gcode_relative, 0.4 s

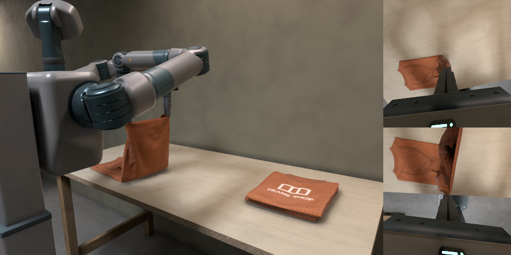R 404 119 308, 0 1 -100, -10 -100 -1, 3. L 639 96 307, -1 1 -100, -10 -100 -1, 2. Base. Camera -355 -868 503, 76 62 -19, 63 -78 -3

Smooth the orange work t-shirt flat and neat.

T1 G91 G1 X-4.1 Y-46.5 Z-16.1 A0.6 B-0.1 C0.0 S0.0
T2 G91 G1 X-3.2 Y-46.2 Z-15.5 A0.5 B-0.1 C0.0 S0.0
